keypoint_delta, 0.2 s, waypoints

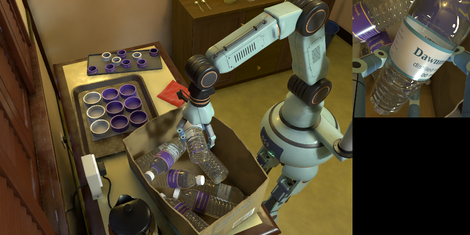R 68 808 677, -1 100 -6, 99 2 14, 78, tips 0 -40 152, 40 28 147, -41 31 146. Base. Camera 1021, 0 73 69, 100 0 0

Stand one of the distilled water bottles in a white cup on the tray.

R500491501510498501482500489t500518497i499481498m511475497 B500500500
